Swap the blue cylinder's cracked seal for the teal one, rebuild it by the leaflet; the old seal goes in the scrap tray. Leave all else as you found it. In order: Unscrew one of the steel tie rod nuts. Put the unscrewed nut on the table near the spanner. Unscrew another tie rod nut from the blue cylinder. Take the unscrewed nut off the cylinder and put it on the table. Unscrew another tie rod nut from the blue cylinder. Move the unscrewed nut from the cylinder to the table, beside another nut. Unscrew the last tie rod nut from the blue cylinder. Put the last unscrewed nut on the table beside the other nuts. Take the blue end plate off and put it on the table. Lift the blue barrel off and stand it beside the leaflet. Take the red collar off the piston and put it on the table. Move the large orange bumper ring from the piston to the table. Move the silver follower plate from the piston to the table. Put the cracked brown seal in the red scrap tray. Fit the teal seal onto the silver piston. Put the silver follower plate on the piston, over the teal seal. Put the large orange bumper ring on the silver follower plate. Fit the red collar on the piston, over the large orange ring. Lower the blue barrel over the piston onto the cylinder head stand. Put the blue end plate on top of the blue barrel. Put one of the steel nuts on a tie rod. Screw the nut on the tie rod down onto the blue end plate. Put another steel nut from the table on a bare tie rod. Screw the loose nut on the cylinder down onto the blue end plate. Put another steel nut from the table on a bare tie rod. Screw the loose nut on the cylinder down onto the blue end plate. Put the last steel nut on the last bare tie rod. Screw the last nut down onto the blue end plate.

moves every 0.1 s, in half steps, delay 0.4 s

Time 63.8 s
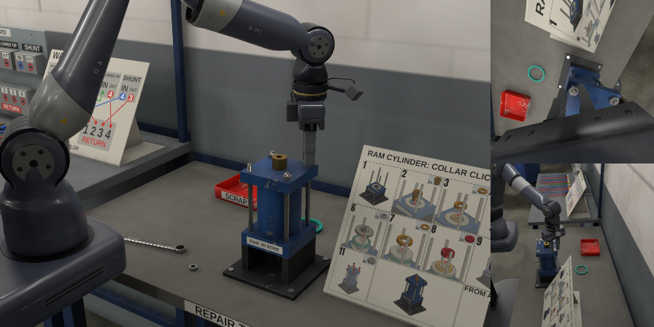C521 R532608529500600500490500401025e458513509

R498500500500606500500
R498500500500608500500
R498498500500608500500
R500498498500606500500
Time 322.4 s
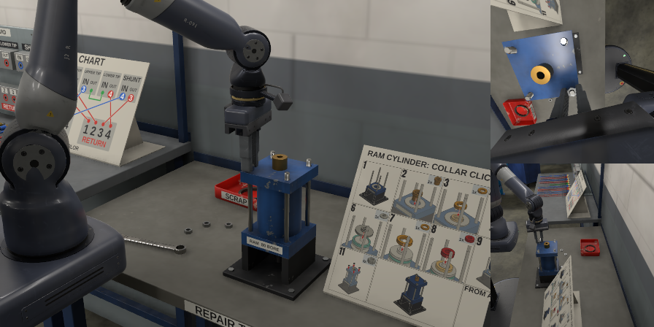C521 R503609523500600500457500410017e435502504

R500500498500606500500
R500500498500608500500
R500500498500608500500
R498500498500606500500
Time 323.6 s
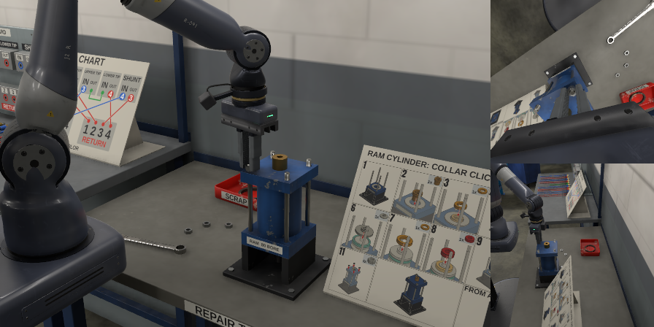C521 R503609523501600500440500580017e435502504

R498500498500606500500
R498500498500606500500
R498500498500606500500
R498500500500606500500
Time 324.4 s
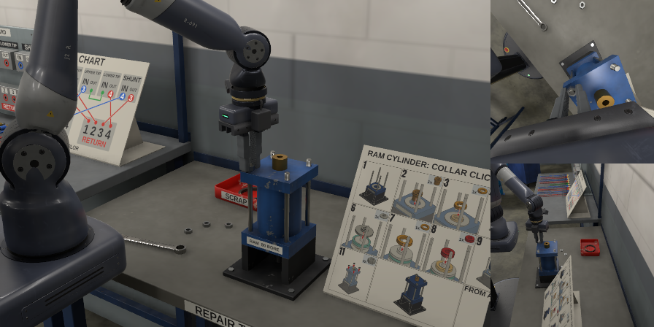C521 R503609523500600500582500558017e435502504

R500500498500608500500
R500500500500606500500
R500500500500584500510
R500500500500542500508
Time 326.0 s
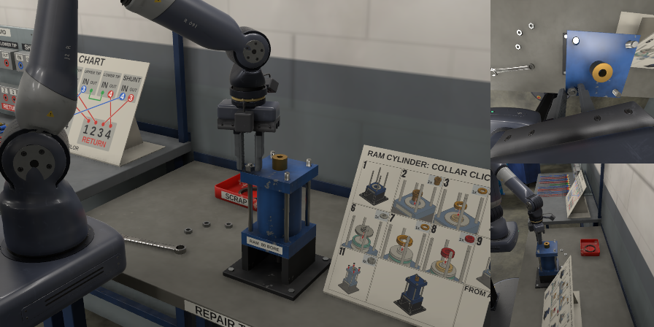C521 R502609523500600500599500486025e435502504

R500500500500394500500
R500500500500394500500
R500498500500394500500
R500498498500392500500
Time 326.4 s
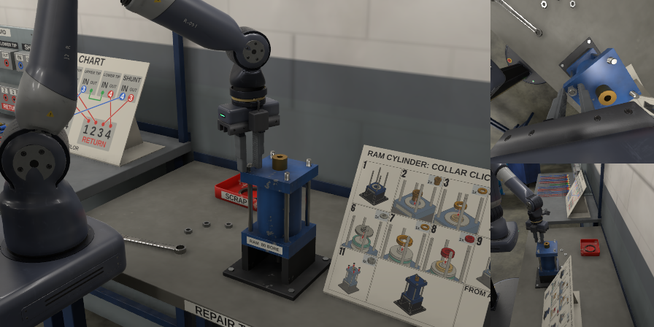C521 R502609523500600500579500561025e435502504

R500500498500392500500
R500500500498394500500
R500500500498394500500
R498500500500394500500
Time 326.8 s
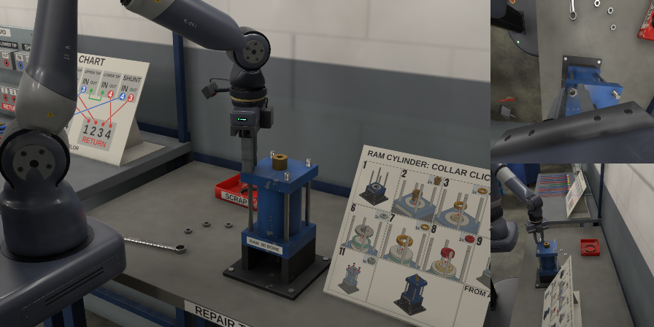C521 R502609523500600500511500599025e435502504

R498500498500392500500
R500498498500392500500
R500498500500392500500
R500500500500392500500
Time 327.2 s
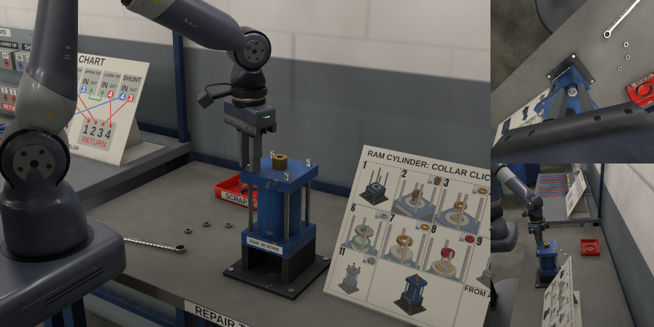C521 R503609523500600500436500576025e436502504

R500500500500392500500
R500500500500392500500
R500500500500392500500
R500500500500392500500
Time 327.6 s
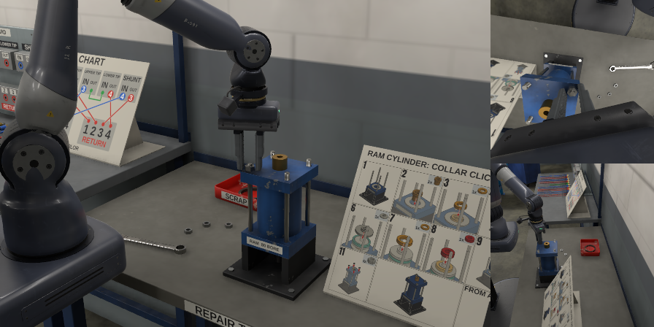C521 R502609523500600500400500507025e435502504

R500498498500418500500
R498498498500458498500
hold
hold
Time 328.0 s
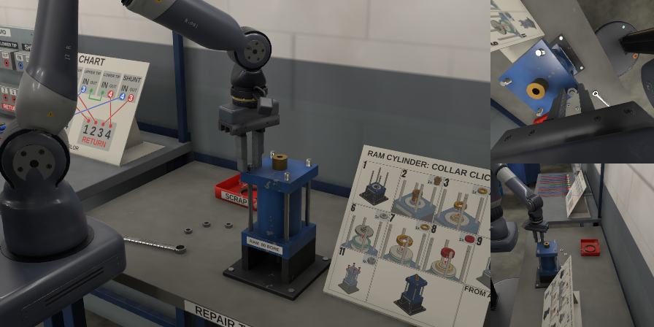C521 R503609523500600500426500432025e436502504

R500500500
hold
hold
R500500500500500502488
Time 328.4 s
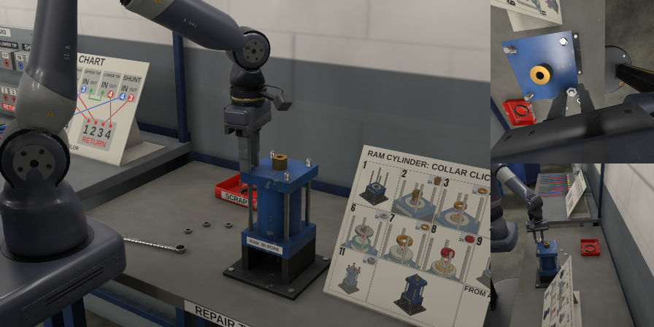C521 R502609523500600500457500410025e435502504

hold
hold
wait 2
R500500498500500498495
R500500498500524498500
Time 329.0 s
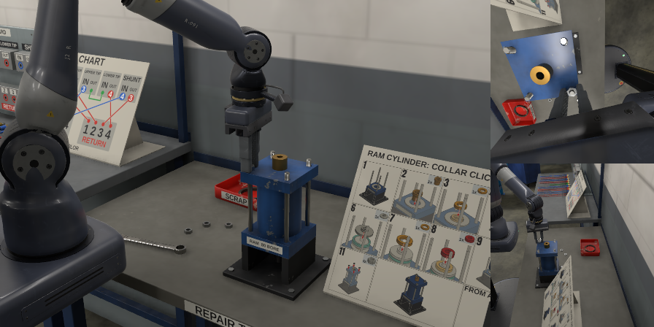C521 R503609523500600500457500410017e436502504

R500500498500568500500
R500500498500598500500
R500500498500604500500
R500500498500606500500
R500500498500608500500
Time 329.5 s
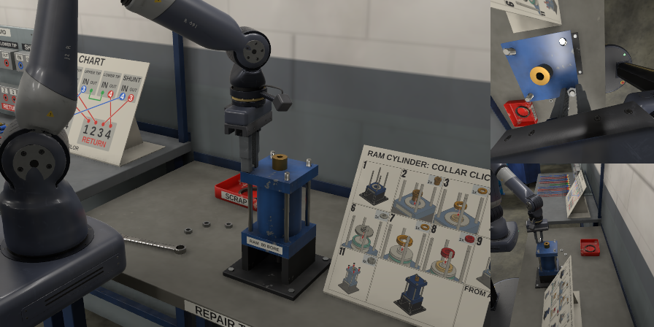C521 R503609523500600500444500417017e435502504

R498500498500606500500
R498500498500606500500
R498500498500606500500
R498500498500608500500
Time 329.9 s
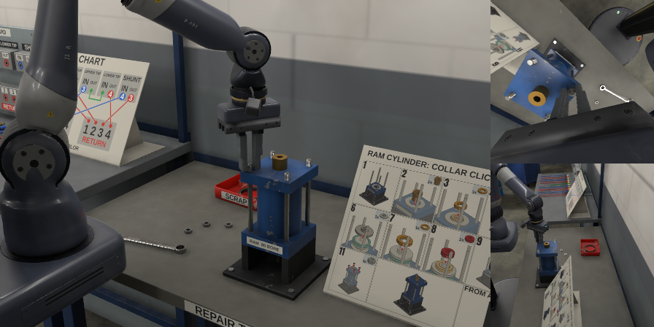C521 R503609523500600500404500472017e436502504

R498500498500608500500
R498500498502606500500
R498500498502608500500
R498500498500608500500
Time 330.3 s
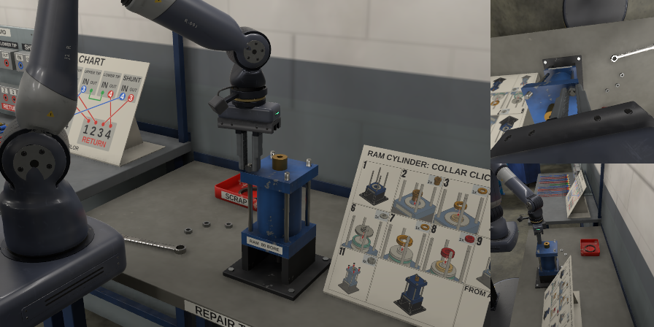C521 R503609523500600500413500549017e435502504

R498500498500608502500
R498500498500606502500
R498500498500606500500
R498500498500608500500
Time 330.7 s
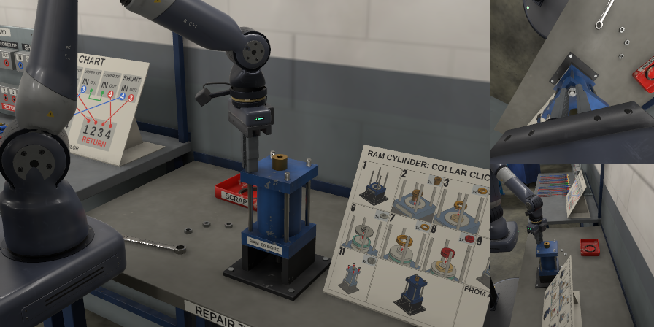C521 R503609523501600500475500597017e435502504

R498500498500608500500
R498500498500606500500
R498500498500606500500
R498500498500606500500
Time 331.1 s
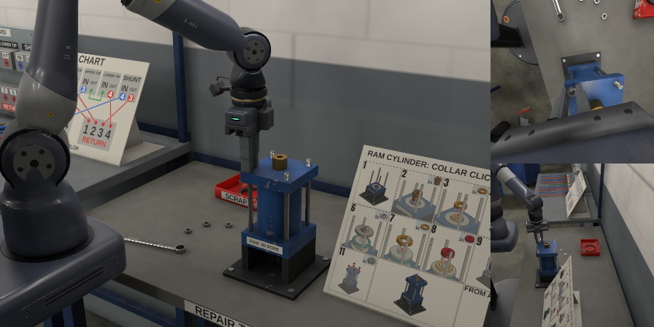C521 R503609523500600500552500585017e435502504

R498500498502606500500
R498500498502606500500
R500500498500608502500
R500500498500608502500
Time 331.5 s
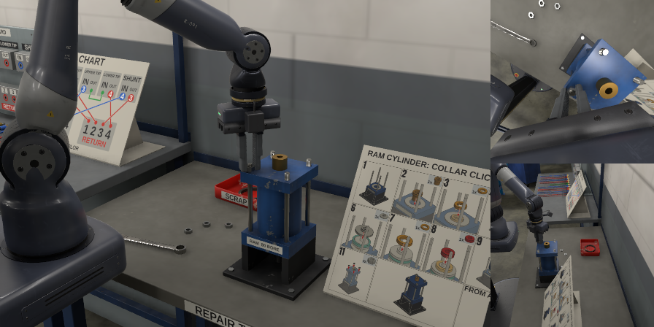C521 R503609523500600500598500521017e435502504

R500500498500582500510
R500500498500542500508
hold
hold
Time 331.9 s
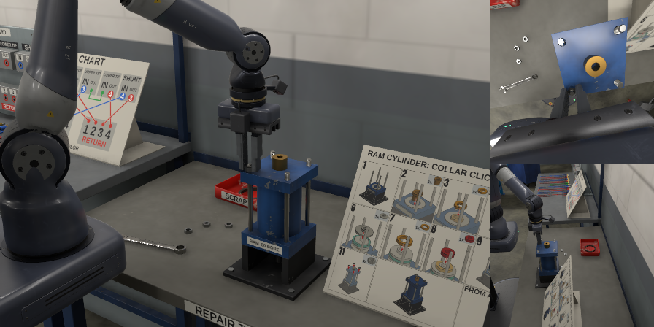C521 R503609523500600500583500444017e436502504

R498498500500474500500
R498498500500432500500
R500500500500404500500
R500500500500394498500
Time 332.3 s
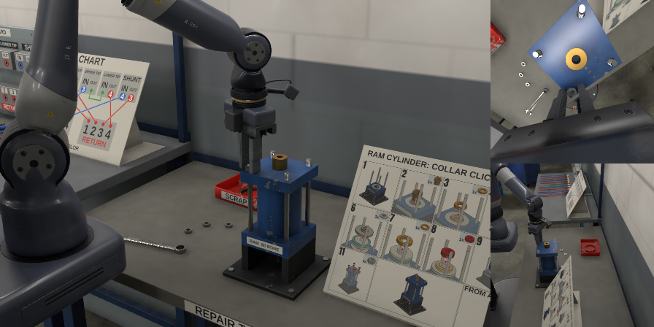C521 R503609523500600500556500417025e436502504

R500500500500392498500
R498498500500394500500
R500498500500396500500
R500500500500392500500
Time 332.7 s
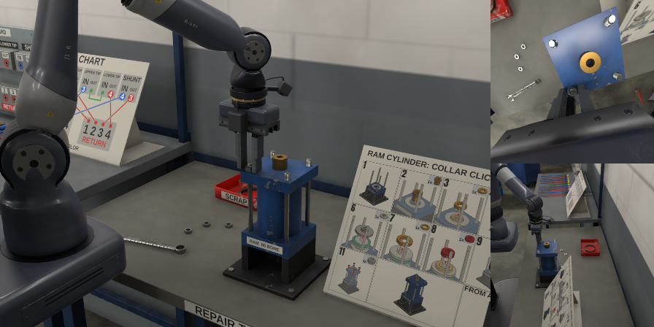C521 R502609523500600500585500448025e436502504

R500500498500394500500
R500500500500392500500
R500500500500392500500
R498500500500392500500
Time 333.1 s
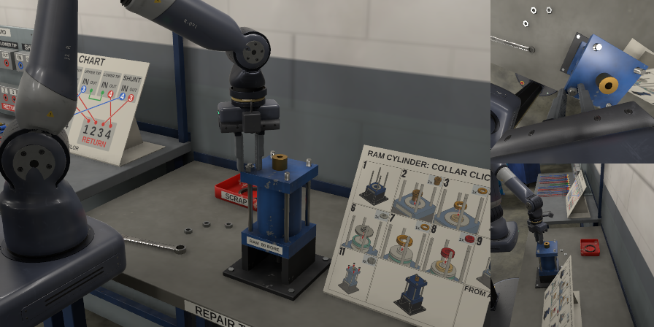C521 R502609523500600500597500525025e435502504

R498498498500394500500
R500498498500392500500
R500500500498392500500
R500500500498394500500
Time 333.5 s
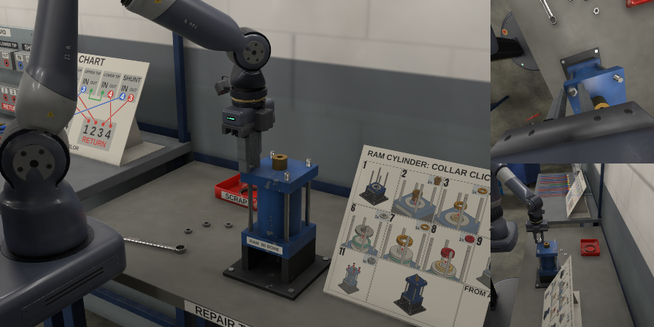C521 R503609523500600500540500592025e436502504

R500500500500394500500
R500500498500394500500
R500500500500394500500
R500498500500392500500
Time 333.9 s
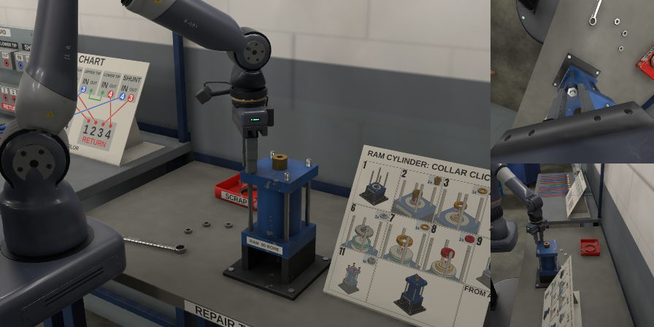C521 R502609523500600500470500596025e436502504

R498498500500394500500
R498500498500396500500
R500500500500392500500
R500500500500392500500
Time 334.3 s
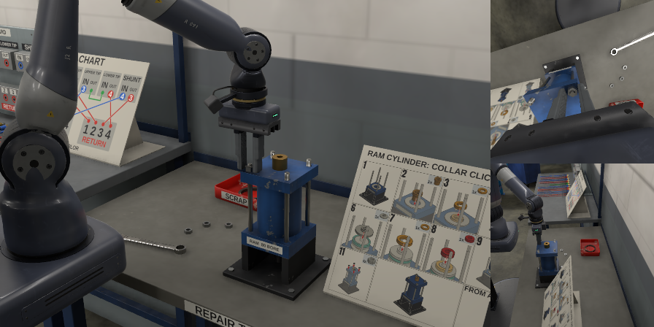C521 R503609523500600500411500545025e436502504

R500500500500392500500
R500500498500392500500
R500498498500418500500
R500498500500462500500
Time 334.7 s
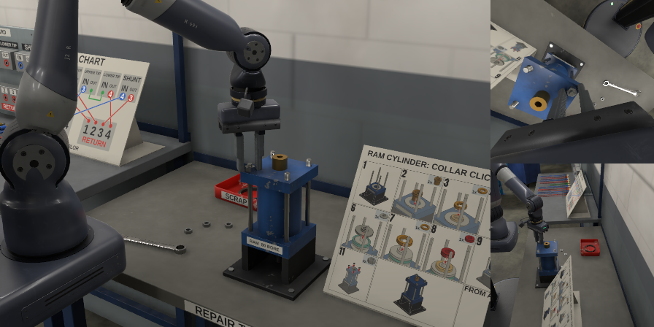C521 R502609523500600500406500467025e436502504

hold
hold
hold
hold
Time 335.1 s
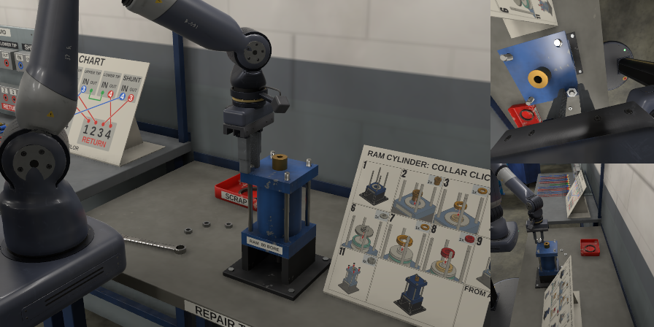C521 R503609523500600500452500412025e436502504

R498500498502500500484
hold
hold
hold
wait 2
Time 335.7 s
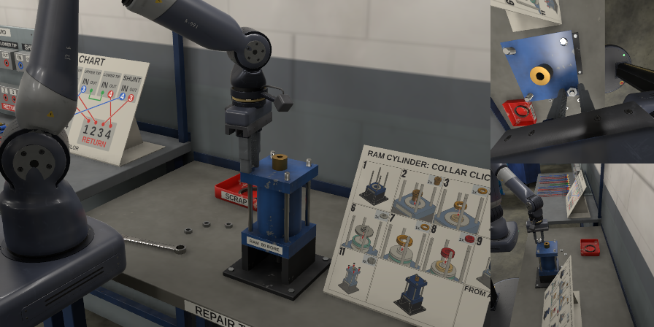C521 R503609523500600500456500410024e436502504

R500500498498522500500
R500500498498562500500
R500500498500592500500
R500500498500600500500
R500500498500600500500
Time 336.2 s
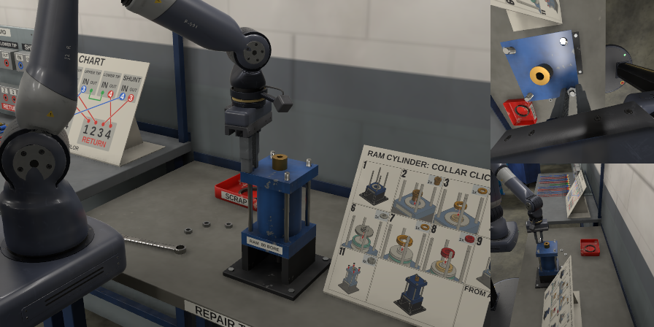C521 R503609523500600501456500410016e436502504

R500500498500600500500
R500500498500602500500
R498500498500602500500
R498500498500602500500
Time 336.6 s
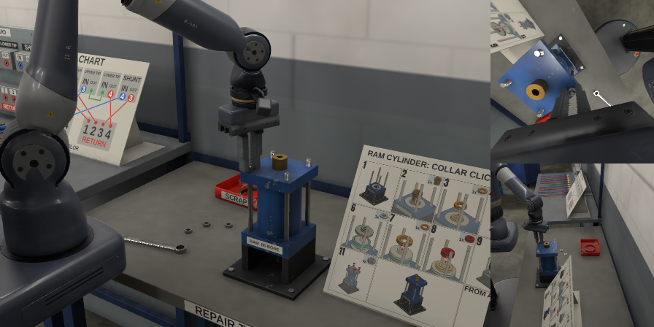C521 R503609523500600500413500450016e436502504

R498500498500600500500
R498500498500600502500
R498500498500602502500
R498500498500602500500
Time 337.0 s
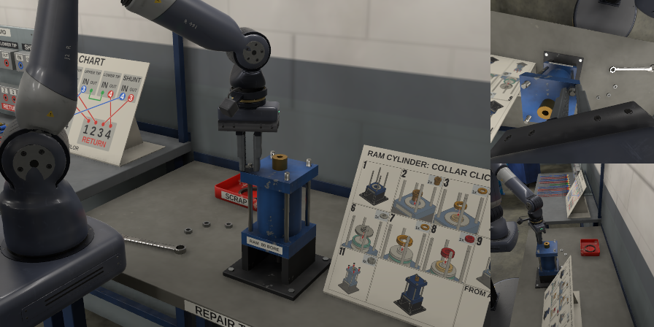C521 R503609523500600500403500523016e436502504

R498500498500602500500
R498500498500602500500
R498500498500600500500
R498500498500600500500
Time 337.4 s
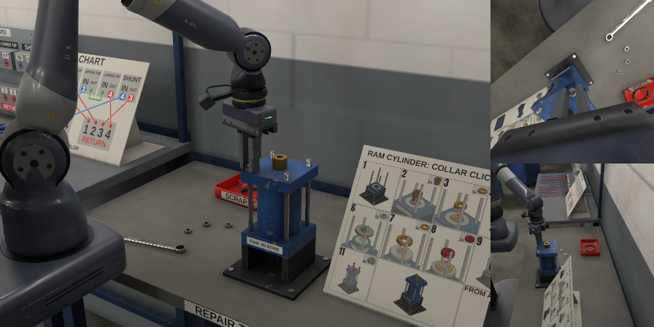C521 R503609523500600500445500584016e436502504

R498500498500602500500
R498500498502602500500
R498500498502602500500
R498500498500590500500
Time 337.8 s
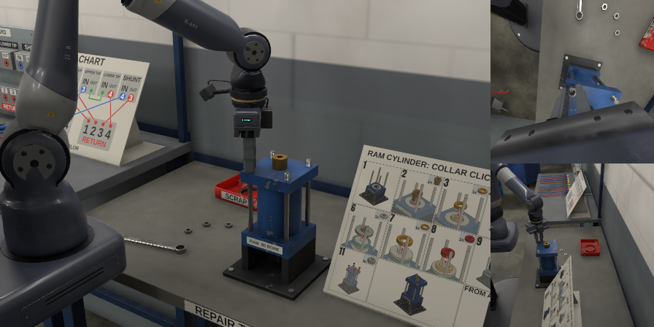C521 R503609523500600500518500598016e436502504

R498500498500572500500
R498500498500560502500
R498500498500556502500
R498500498500544500500
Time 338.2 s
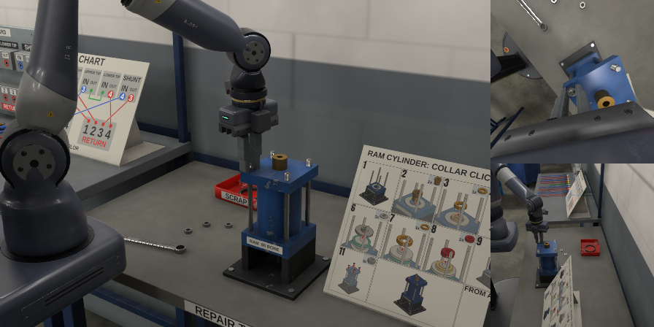C521 R503609523500600500581500558016e436502504

hold
hold
hold
hold
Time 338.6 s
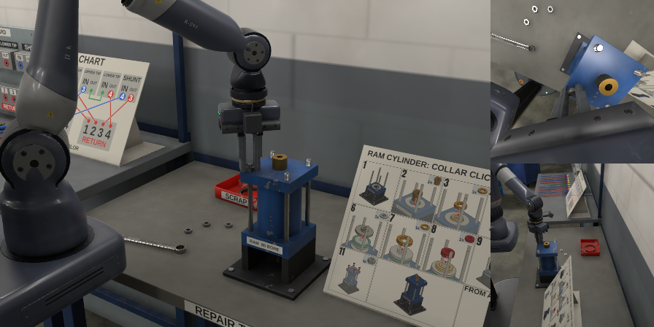C521 R503609523500600500599500513016e436502504

hold
R498500500500500500510
hold
R500498500
hold
R500488498
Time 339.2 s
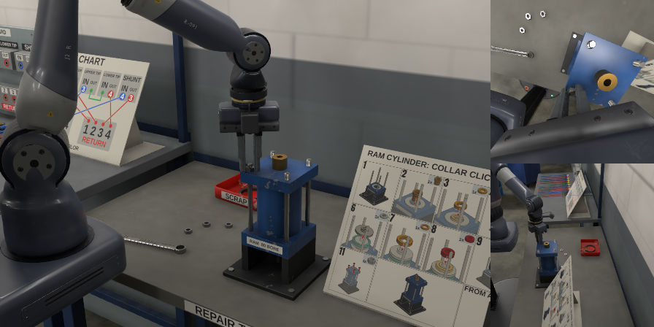C521 R503609523500600500600500504016e436502504

R500468498
R500456500500498500500
R500458502500494500500
R499470508500482500503
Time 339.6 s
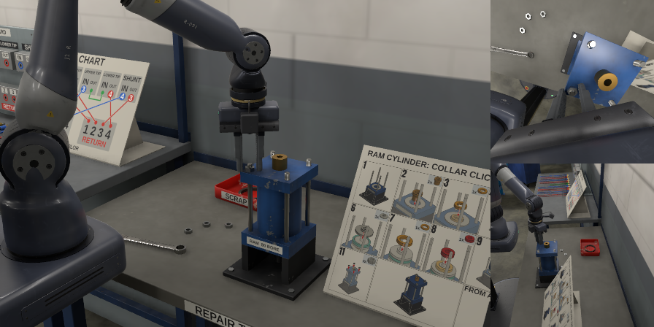C521 R502609523500600500600500504026e436502504

R495486518500468500500
R490498535500456500500
R486508555500448500500
R483520573500438500500
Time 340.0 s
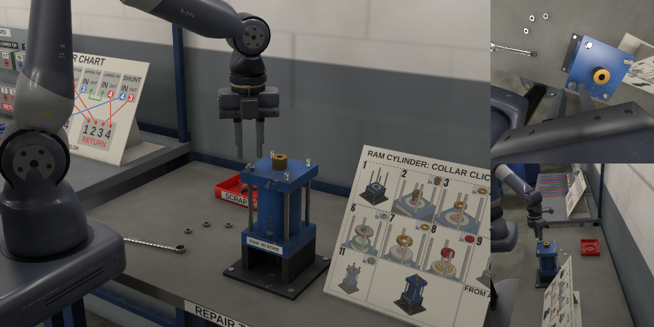C521 R502601523500600500600500506026e432501502

R479532584500428500500
R476542590500420500500
R476550590500418500500
R477560584500418502500
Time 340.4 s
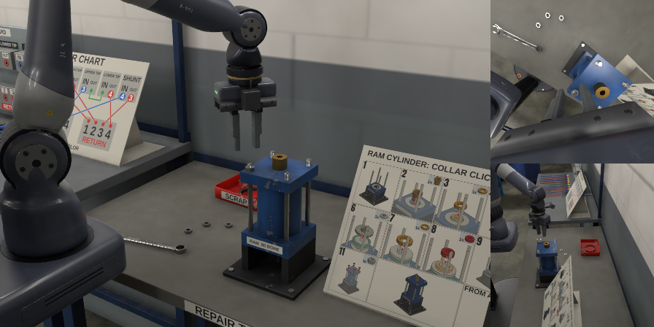C521 R500600531500600500593500536029e431501504

R481568575502418502500
R483576571502416500500
R482582563502416500500
R486588555502418500500
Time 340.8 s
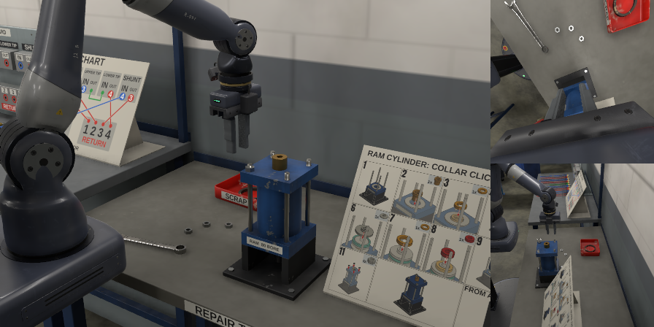C521 R496609550501600499558500582029e436503513

R489594545502418500500
R490596535500418500500
R494596524500420500500
R495590514502428500500
